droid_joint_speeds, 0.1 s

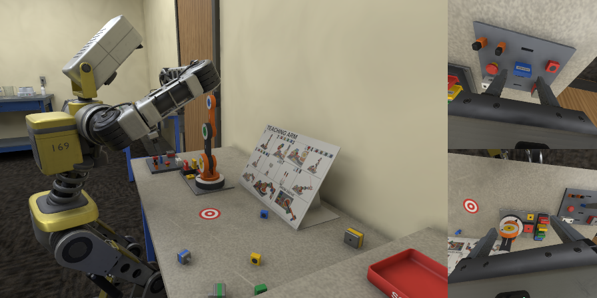R joints 120 20 -95 105 -62 88 -97, 353 -22 1014, 0 0 -100, 0 100 0, 110. L joints 63 68 -70 115 -107 77 -152, 432 284 822, 23 -8 -97, 31 95 0, 60. Torso joints 330. Base. Camera -201 -947 1242, 64 71 -29, 74 -67 -1

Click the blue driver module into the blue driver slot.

[0.00, 0.00, 0.00, -0.01, 0.00, 0.00, 0.00, 0.00, -0.08, -0.06, -0.05, -0.08, -0.09, -0.09, -0.01, 0.46, -0.001, 0.000, 0.000, 0.00]
